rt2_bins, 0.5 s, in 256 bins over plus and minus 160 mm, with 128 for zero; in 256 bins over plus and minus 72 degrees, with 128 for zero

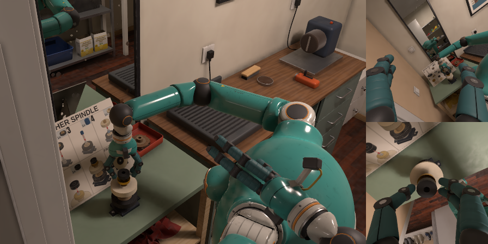R 490 7 160, 0 0 -100, -67 -74 0, 46, tips 0 -32 145, 12 31 147, -12 31 146. L 51 248 616, 86 -51 -1, -41 -68 -61, 126, tips 0 75 145, 12 -74 147, -12 -74 147. Base. Camera -81 789 1085, 34 -73 -59, -88 -46 6

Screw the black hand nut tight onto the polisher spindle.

0 128 128 127 128 128 135 182 128 135 128 128 121 128 128 122 128 128 128 128 128 128 128 0 128 128 128 128 128 128 128 128 128 128 128 128
